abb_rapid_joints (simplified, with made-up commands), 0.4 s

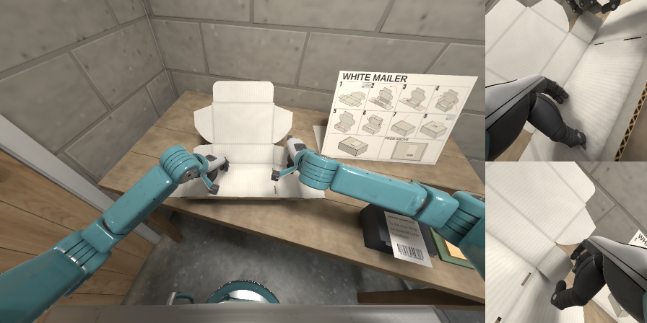R joints 56 41 -72 118 4 -78 77, 534 -158 59, 30 -1 -95, 95 -5 30, 32, tips 16 19 106, 14 89 108, 6 44 74. L joints 34 23 -42 112 20 -79 25, 485 83 17, 1 0 -100, -91 42 -1, 75, tips 14 -1 124, 22 -92 125, 3 -89 125. Torso joints 273. Base. Head 0 52. Camera 154 -2 522, 62 0 -78, 0 -100 0
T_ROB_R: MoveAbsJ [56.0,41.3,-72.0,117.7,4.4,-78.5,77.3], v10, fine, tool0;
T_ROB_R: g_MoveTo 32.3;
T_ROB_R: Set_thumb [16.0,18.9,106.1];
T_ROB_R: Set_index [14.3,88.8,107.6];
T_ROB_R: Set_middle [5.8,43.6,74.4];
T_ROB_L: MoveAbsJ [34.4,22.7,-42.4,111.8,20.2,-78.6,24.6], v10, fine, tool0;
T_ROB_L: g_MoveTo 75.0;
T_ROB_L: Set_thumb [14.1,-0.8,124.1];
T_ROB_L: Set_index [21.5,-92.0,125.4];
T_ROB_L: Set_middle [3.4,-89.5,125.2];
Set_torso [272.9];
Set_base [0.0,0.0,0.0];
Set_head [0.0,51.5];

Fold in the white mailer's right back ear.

T_ROB_R: MoveAbsJ [56.8,28.6,-76.1,111.2,2.7,-83.3,78.0], v200, fine, tool0;
T_ROB_R: g_MoveTo 20.0;
T_ROB_R: Set_thumb [16.0,19.0,106.2];
T_ROB_R: Set_index [17.6,63.4,104.5];
T_ROB_R: Set_middle [5.8,43.7,74.4];
T_ROB_L: MoveAbsJ [33.9,22.6,-42.8,109.9,20.3,-77.1,24.2], v30, fine, tool0;
T_ROB_L: g_MoveTo 75.1;
T_ROB_L: Set_thumb [16.1,-5.3,124.9];
T_ROB_L: Set_index [20.7,-92.0,125.4];
T_ROB_L: Set_middle [4.4,-98.5,126.2];
Set_torso [271.9];
Set_base [-0.4,0.6,0.1];
Set_head [0.1,51.5];
